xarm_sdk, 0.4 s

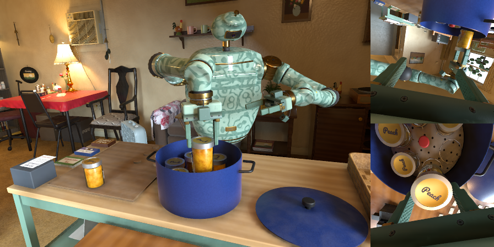R 646 -275 1009, 0 0 -100, 5 100 0, 70. L 460 -17 1044, 9 -98 -16, 100 9 1, 96. Base. Camera 1352 -452 1282, -94 17 -28, 19 98 -5
right.set_servo_cartesian([645.9, -274.7, 1008.6, 179.8, 0.0, 177.0])
right.set_gripper_position(541)
left.set_servo_cartesian([460.3, -16.5, 1043.8, 177.2, 80.5, 92.3])
left.set_gripper_position(745)
base.move(0.0, 0.0, 0.0)

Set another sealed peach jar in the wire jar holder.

right.set_servo_cartesian([645.5, -272.9, 962.7, 179.7, 0.0, 177.3])
right.set_gripper_position(450)
left.set_servo_cartesian([459.9, -16.5, 1043.9, 177.1, 80.6, 92.1])
